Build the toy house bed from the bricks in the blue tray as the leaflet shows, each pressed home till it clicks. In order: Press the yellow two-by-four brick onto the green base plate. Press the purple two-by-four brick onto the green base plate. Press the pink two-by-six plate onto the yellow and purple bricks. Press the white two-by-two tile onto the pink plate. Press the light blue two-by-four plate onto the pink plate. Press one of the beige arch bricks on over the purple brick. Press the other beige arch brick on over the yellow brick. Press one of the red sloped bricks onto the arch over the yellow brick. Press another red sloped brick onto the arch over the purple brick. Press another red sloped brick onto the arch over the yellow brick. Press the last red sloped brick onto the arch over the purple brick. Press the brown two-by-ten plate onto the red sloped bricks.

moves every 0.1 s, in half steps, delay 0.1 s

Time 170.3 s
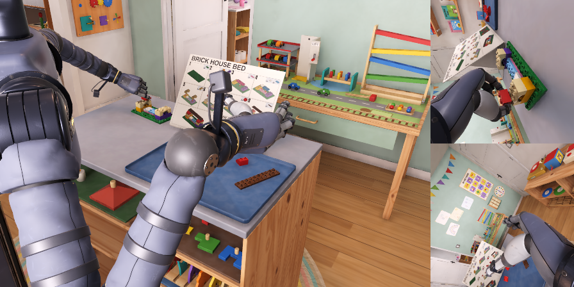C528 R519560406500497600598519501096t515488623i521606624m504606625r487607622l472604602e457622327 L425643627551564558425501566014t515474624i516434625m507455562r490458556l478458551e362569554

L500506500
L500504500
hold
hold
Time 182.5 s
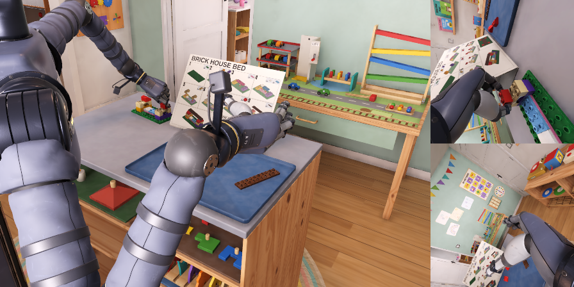C528 R519560406500497600598519501096t515488623i521606624m504606625r487607622l472604602e457622327 L449644606540580544426500567015t515475624i515434625m507455563r490458556l478459551e389545557

L499518502
L499522502
L499524502
L499524502
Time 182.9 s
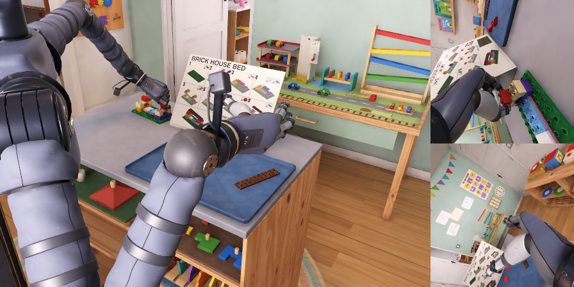C528 R519560406500497600598519501096t515488623i521606624m504606625r487607622l472604602e457622327 L449645606541580545426500567015t513475624i515434625m507455563r490458556l478459551e389547557

hold
L500516503
L500510503
L500504503
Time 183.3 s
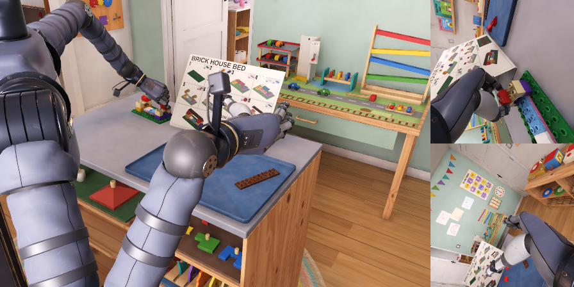C528 R519560406500497600598519501096t515488623i521606624m504606625r487607622l472604602e457623327 L449645605541580545426500567015t512474624i515434625m507455563r490458556l478459551e389547557

L500502503
L502502501
L500502500
hold
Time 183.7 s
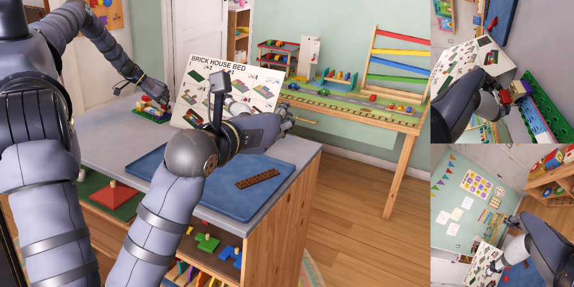C528 R519560406500497600598519501096t515488623i521606624m504606625r487607622l472604602e458623327 L449645606540580544426500567015t513475624i515434625m507455563r490458556l478459551e389546557

hold
L500500500t502488497i502512497
L500498500t499500500i500501500
L500496500t500502500i500499500
L500492500t500503500i500498500e508492499
L500474497t500503500i500497500
L496454489t500507500i500491500m500501503r500501502l500501501
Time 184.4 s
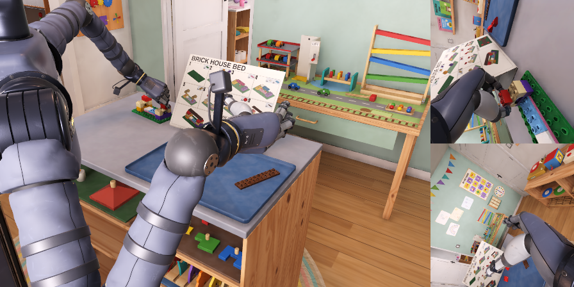C528 R519560406500497600598519501096t515488623i521606624m504606625r487607622l472604602e457622327 L449644606540580544426500567019t513477624i515432626m507455563r490458556l478459551e389545557

L488434471501500498500t501509500i500488500m500501506r500503503l501503503e474432484
L479422456503500497500i500491500r500501506l501502505e467416475
L472416443503500497500t501504500m499500506r500501504l500501503e457408464
L465412429504500495500t501501500m499500505r500500503l500500502e452402452
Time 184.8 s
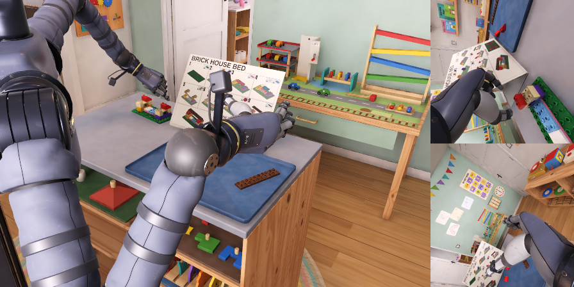C528 R519560406500497600598519501096t515488623i521606624m504606625r487607622l472604602e457622327 L446631600541579545426500567032t514486624i515421626m507456568r490460560l479461554e384531554

L466422432m500501505r500500502l500500502e456414450
L474444450503500500500r500500502e469438459
L485468472503500500500r500500502e485464474
Lr500500502l501500502
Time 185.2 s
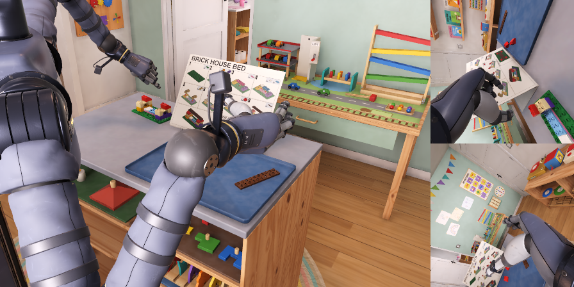C528 R519560406500497600598519501096t515488623i521606624m504606625r487607622l472604602e457622327 L439613586543576548426499567033t515487624i515420626m506457574r490460563l478461557e374512543

L500500500r500500502
Lr500500502
Ll500500501
hold
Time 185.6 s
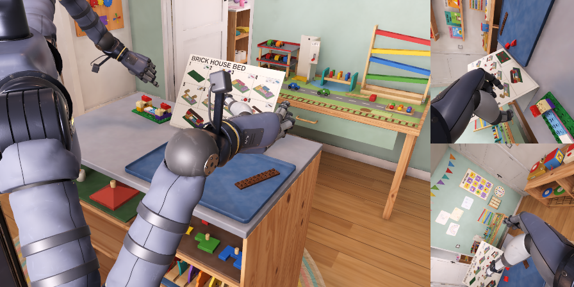C528 R519560406500497600598519501096t515488623i521606624m504606625r487607622l472604602e457622327 L439613586543577548426500567033t515487624i515420626m507457574r490460566l479461559e374511542

hold
L501498498
hold
hold
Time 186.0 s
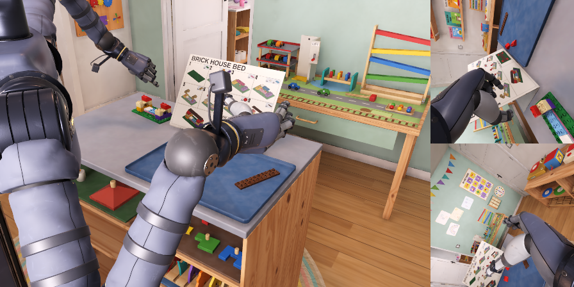C528 R519560406500497600598519501096t515488623i521606624m504606625r487607622l472604602e457622327 L439612585543577548426500567033t515487624i515420626m507457574r490460566l479461559e374511542

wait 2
L500502503498498499500
L502506504500496497500
L502510507501492496500e470522508
L504514508502488494500e455532510
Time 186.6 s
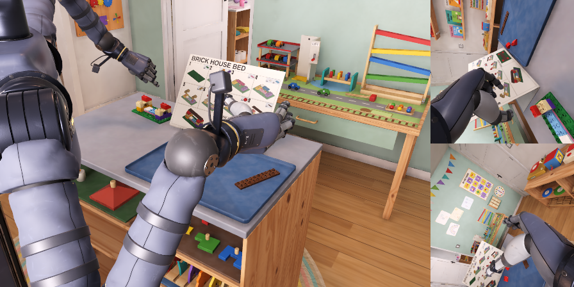C528 R519560406500497600598519501096t515488623i521606624m504606625r487607622l472604602e457622327 L439613586543576548425501566033t515487624i515420626m507457574r490460566l479461559e373512543

L508518509501486493500e451542511
L515522507499486492500e449552514
L526526503499484492500e449564517
L537528497498484490500e452576517
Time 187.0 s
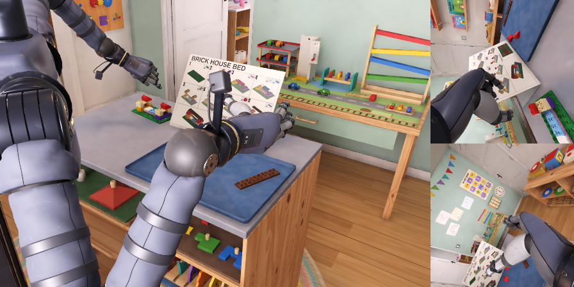C528 R519560406500497600598519501096t515488623i521606624m504606625r487607622l472604602e458622327 L441617588542574553419505558033t515487624i515420626m507457574r490460566l479461559e363521545

L549528489496484489500e459588518
L564526480495486491500e469598518
L580520470494490492500e486606520
L593514458495494493500e506606521
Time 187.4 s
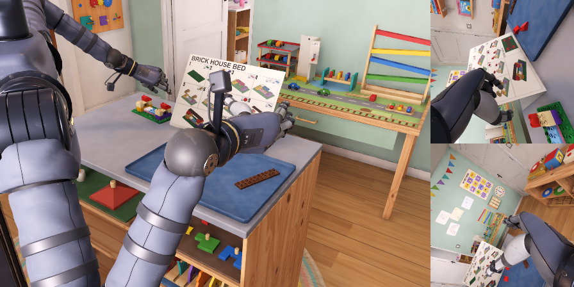C528 R519560406500497600598519501096t515488623i521606624m504606625r487607622l472604602e457622327 L452623586541572555413512548033t515487624i515420626m507457574r490460566l479461559e354540549

L601506449497498497500e524606518
L608496442498502499500e544604519
L612486429500508500500e561594514
L614470423504510501500e576582512
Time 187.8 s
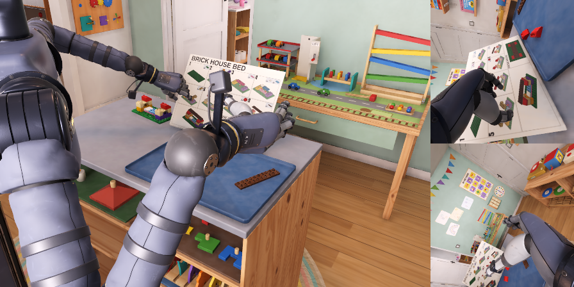C528 R519560406500497600598519501096t515488623i521606624m504606625r487607622l472604602e458622327 L477624573542573553413516547033t515487624i515420626m507457574r490460566l479461559e363568554

L606460417507512504500e584566508
L600446414509514502500
L590438414512514502500
L576436415512514502500
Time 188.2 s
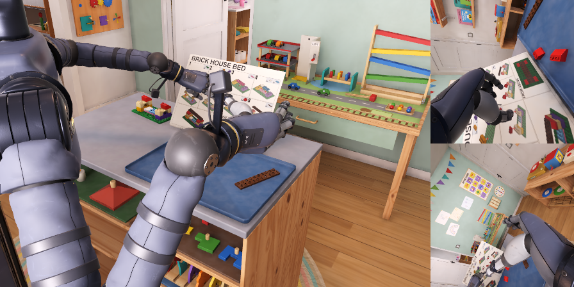C528 R519560406500497600598519501096t515488623i521606624m504606625r487607622l472604602e458622327 L497616557545572553417512554033t515487624i515420626m507457574r490460566l479461559e378579555

L564434423512514502500
L552438432512512502500
L540446440512510502500
L528456451510508501500
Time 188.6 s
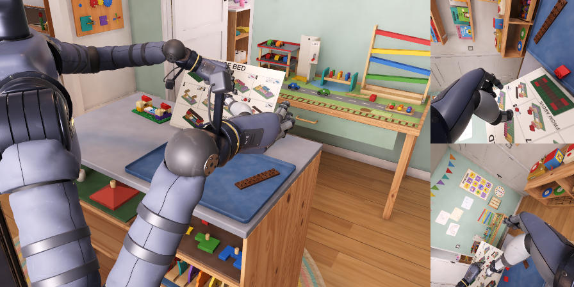C528 R519560406500497600598519501096t515488623i521606624m504606625r487607622l472604602e458623327 L512602540549568555423505563033t515487624i515420626m507457574r490460566l479461559e397583554

L520466464508506499500
L511478478506504500500
L505490491
hold
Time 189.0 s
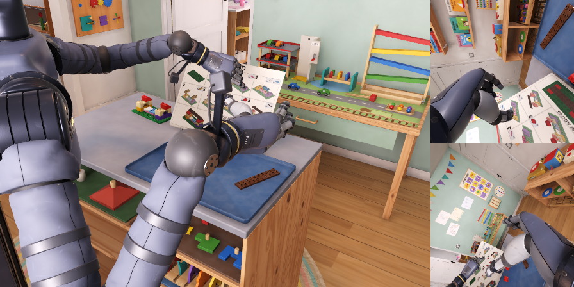C528 R519561406500497600598519501096t515488623i521606624m504606625r487607622l472604602e458623327 L517594532551564557426500567033t515487624i515420626m507457574r490460566l479461559e406582552

hold
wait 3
L497500500
hold
hold
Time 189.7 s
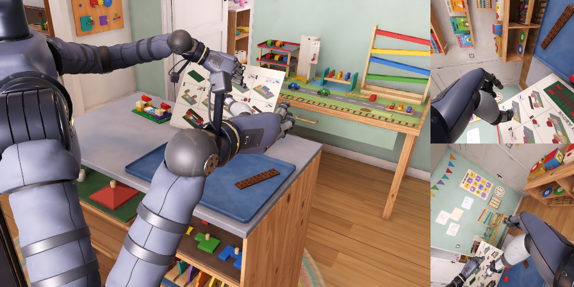C528 R519561406500497600598519501096t515488623i521606624m504606625r487607622l472604602e458623327 L517594531551564557426500567033t515487624i515420626m507457574r490460566l479461559e406582552

L500502500t500499500i500501500
L500520500t501497500i501504500
L500544500t501491499i501510499m500500498r500500498l500499499
L500576500t500497500i500504500m499500500r500500499l500499500
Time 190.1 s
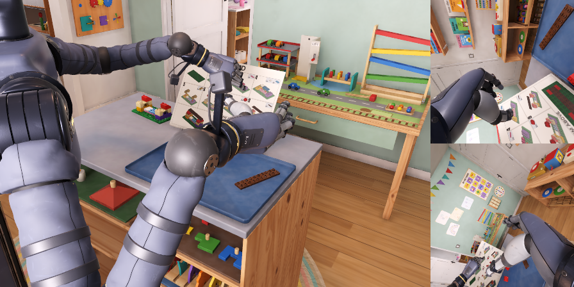C528 R519560406500497600598519501096t515488623i521606624m504606625r487607622l472604602e458623327 L517597531552564557426500567030t515485624i515422626m507457574r490460566l479461559e406583552

L500604500t500501500i500498500r500500501e481534492
L500620500m500500501r500500501l500500501
L500624500
L498622499
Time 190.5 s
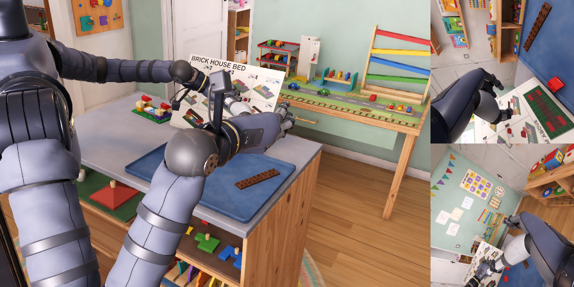C528 R519560406500497600598519501096t515488623i521606624m504606625r487607622l472604602e457622327 L517620532551564557426500567029t515484624i515423626m506457574r490460566l478460560e402590550

L498614499
L500586500
L500556500
L500528500
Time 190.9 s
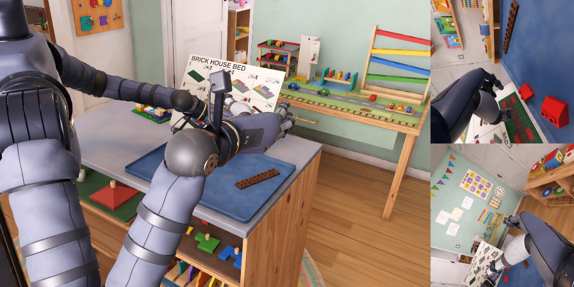C528 R519561406500497600598519501096t515488623i521606624m504606625r487607622l472604602e457622327 L517642532551564557426500567029t515484624i515422626m506457574r490460566l478461560e400601545

hold
hold
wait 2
L499520502
L497540500
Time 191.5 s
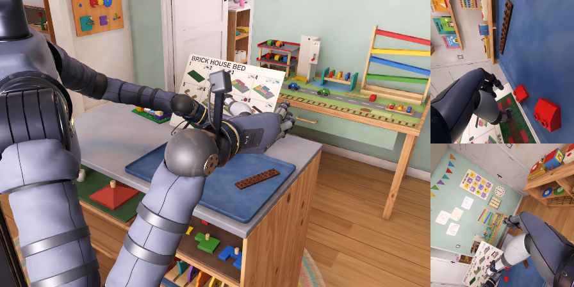C528 R519560406500497600598519501096t515488623i521606624m504606625r487607622l472604602e457622327 L517644531551564557426500567029t515484624i515422626m506457574r490460566l478461560e400602544

L498548499
L500542500
L500526500
L500508500500502500500
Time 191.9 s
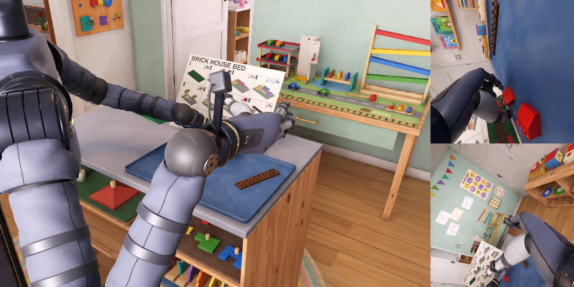C528 R519561406500497600598519501096t515488623i521606624m504606625r487607622l472604602e457622327 L517653532551564557426500567029t515484624i515422626m506457574r490460566l478461560e400606542

L500500500
hold
Lt500495500i500504500
Lt500488500i500512500
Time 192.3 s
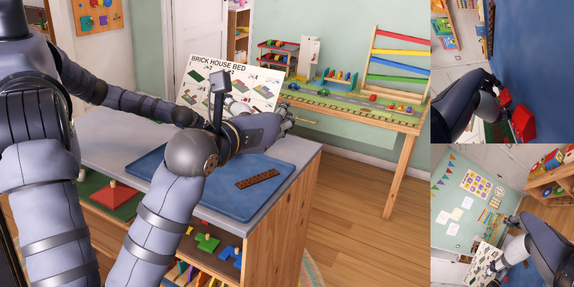C528 R519560406500497600598519501096t515488623i521606624m504606625r487607622l472604602e457622327 L517654531552564556426500568029t515484624i515422626m506457574r490460566l478461560e400607541

Lt500488500i500512500
Lt500489500i500513500
Lt500501500i500502499
Lt501493498i502510497m500500499r500500499l501500499
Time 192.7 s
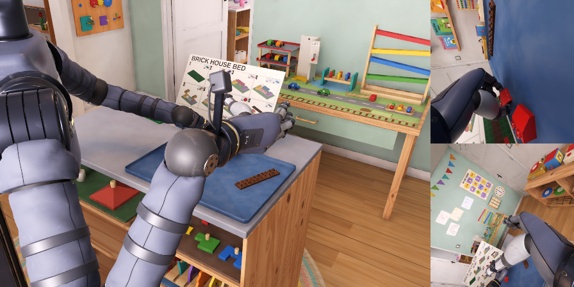C528 R519560406500497600598519501096t515488623i521606624m504606625r487607622l472604602e457622327 L517654531552564556426500568015t515475625i515432627m506457574r490460566l478461560e400607541

Lt502483495i503518494m500500497r500500497l501500497
Lt502475492i503522492
L499498502m500500497r500500497
L500486500i503523492m500500497r500500497l500500498
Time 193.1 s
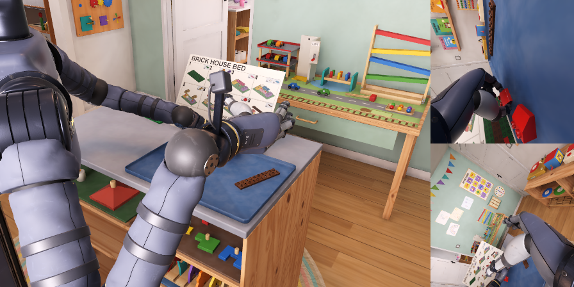C528 R519561406500497600598519501096t515488623i521606624m504606625r487607622l472604602e457622327 L517654531552564556426500568014t515474624i515434625m507457571r490460563l479460557e400607542

L500472500m500500497l501500498
L500466500m500500497r500500497l501499498
L500466500m500500497r500500497l500499498
L500480500
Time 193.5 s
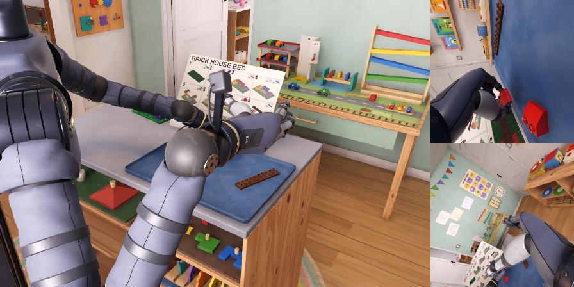C528 R519560406500497600598519501096t515488623i521606624m504606625r487607622l472604602e457622327 L517649531552564556426500568014t515474624i515434625m507457568r490460560l479460555e400604543

Lm500500497r500499497l500500498
hold
L500498500m500499498l500499498
hold
Lm500499499r499499499e495520488
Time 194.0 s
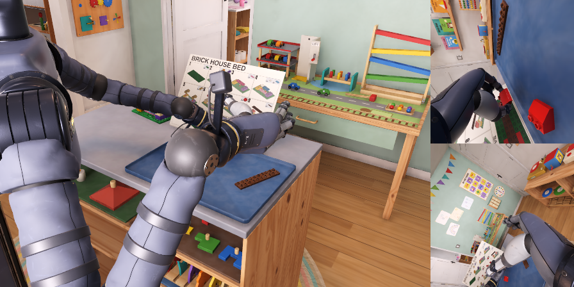C528 R519560406500497600598519501096t515488623i521606624m504606625r487607622l472604602e457622327 L517647531552564556426500568014t515474624i515434625m507456564r490459557l478459552e400603544

Le492540472
Le490550465
L501500498r500498499l500500499e492550460
Le495550456
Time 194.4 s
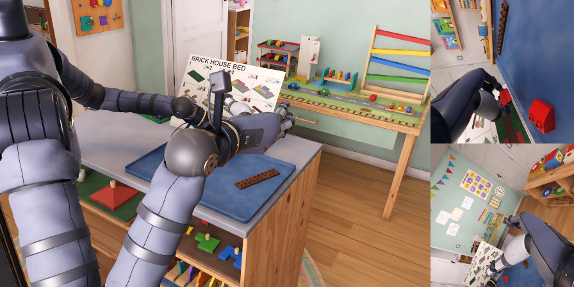C528 R519561406500497600598519501096t515488623i521606624m504606625r487607622l472604602e457623327 L517647531552564556426500568014t515474624i515434625m507455563r490458556l478458551e398610539

Le496550452
Le498552446
Le502550439
Le506546434
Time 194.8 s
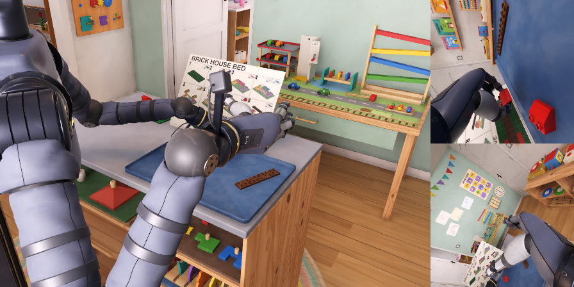C528 R519560406500497600598519501096t515488623i521606624m504606625r487607622l472604602e458623327 L517647531552564556426500568014t515474624i515434625m507455563r490457555l478458551e397621529

Le510544432
Le515542429
L497498503e515534432
L486494514e498518465
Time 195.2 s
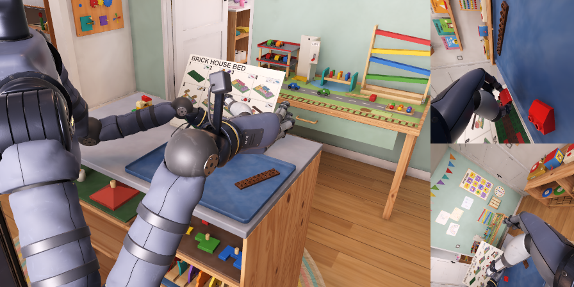C528 R519561406500497600598519501096t515488623i521606624m504606625r487607622l472604602e458623327 L517647531552564556427500568014t515474624i515434625m507455563r490457555l478458551e399631514

L467492530e476502504
L441486555
L420482574
L411478582
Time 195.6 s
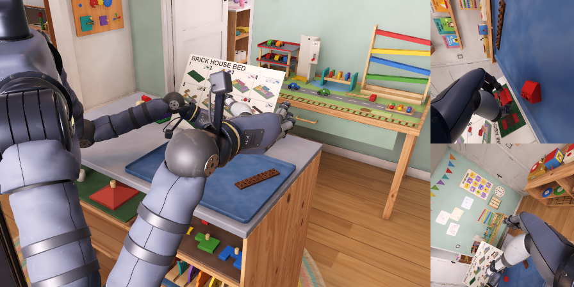C528 R519561406500497600598519501096t515488623i521606624m504606625r487607622l472604602e458623327 L507645540552564556426500568014t515474624i515434625m507455563r490457555l478458551e394632513

L407478586e416466547
L406478588500498503500e418462541
L404480587e419458537
L404482587e422456531
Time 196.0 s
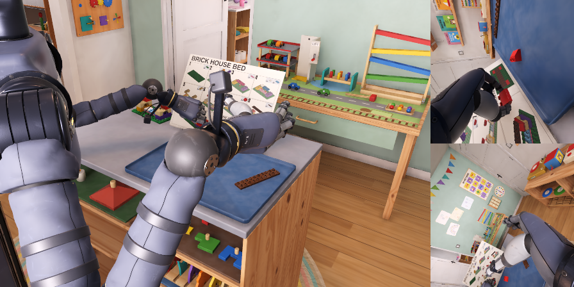C528 R519560406500497600598519501096t515488623i521606624m504606625r487607622l472604602e457622327 L487640559551564557426499567014t515474624i515434625m507455563r490457555l478458551e375625524

L406484588e430456525
L406484588e439462517
L406486588e451468509
L406488588e462474505
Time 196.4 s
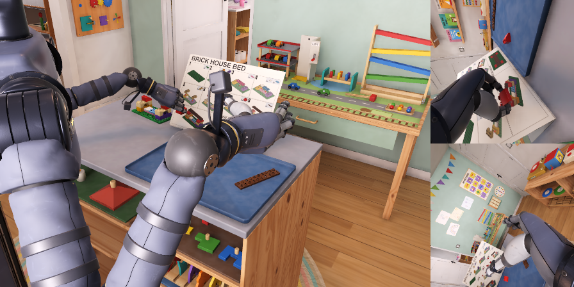C528 R519561406500497600598519501096t515488623i521606624m504606625r487607622l472604602e458623327 L466636578551565557426499567014t515474624i515434625m507455563r490457555l478458551e360615529

L404490589
L404496589
L404498589
L403502588
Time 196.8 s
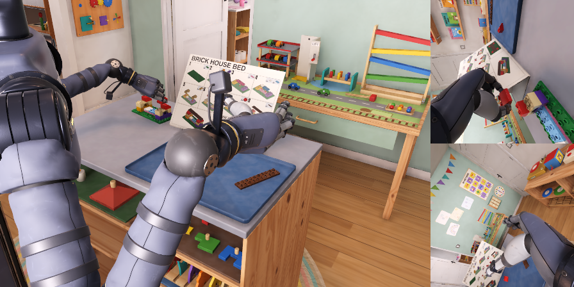C528 R519560406500497600598519501096t515488623i521606624m504606625r487607622l472604602e457622327 L444634598551564557426500567014t515474624i515434625m507455563r490457555l478458551e353610530

L404504587
L411512585
L420524574499498504500
L450538547t501476492
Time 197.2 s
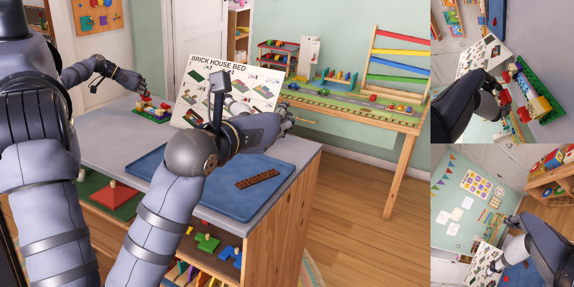C528 R519560406500497600598519501096t515488623i521606624m504606625r487607622l472604602e457622327 L422636618551565557426499567014t515474624i515434625m507455563r490457555l478458551e354604537

L479544519
L495530503
hold
L500502500
